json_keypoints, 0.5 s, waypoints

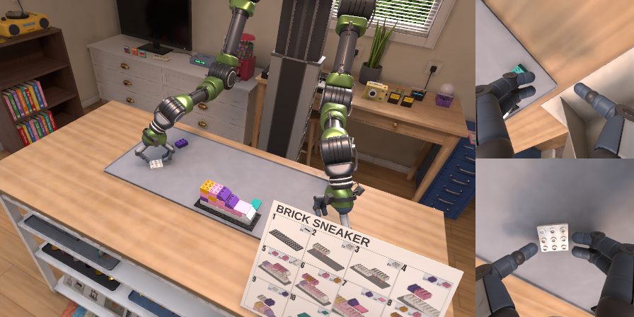R 632 -301 885, 1 -2 -100, -72 69 -2, 47, tips 0 -32 129, 12 31 131, -12 31 131. L 699 382 978, -1 -2 -100, 69 73 -2, 56, tips 0 37 135, 12 -36 136, -12 -36 135. Base. Camera 1368 353 1662, -73 -30 -61, -44 90 8
{"right": {"points": [630.3, -298.1, 1004.7, 656.1, -323.6, 885.6, 607.9, -277.4, 884.0], "thumb": [0.0, -32.4, 129.5], "index": [11.5, 31.4, 131.0], "middle": [-11.5, 31.4, 130.5]}, "left": {"points": [700.8, 384.3, 1098.4, 725.2, 409.9, 977.6, 673.1, 355.0, 979.2], "thumb": [0.0, 37.0, 134.6], "index": [11.5, -35.9, 135.7], "middle": [-11.5, -35.6, 135.5]}, "base": [0.0, 0.0, 0.000]}

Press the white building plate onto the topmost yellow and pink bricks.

{"right": {"points": [630.1, -298.4, 993.9, 656.2, -323.9, 874.8, 608.0, -277.8, 873.1], "thumb": [0.0, -32.5, 129.4], "index": [11.5, 31.5, 130.9], "middle": [-11.5, 31.5, 130.4]}, "left": {"points": [700.7, 384.2, 1098.5, 724.9, 409.5, 977.8, 673.1, 354.8, 979.4], "thumb": [0.0, 37.0, 134.7], "index": [11.5, -35.3, 135.1], "middle": [-11.5, -35.1, 135.2]}, "base": [0.0, 0.1, 0.000]}
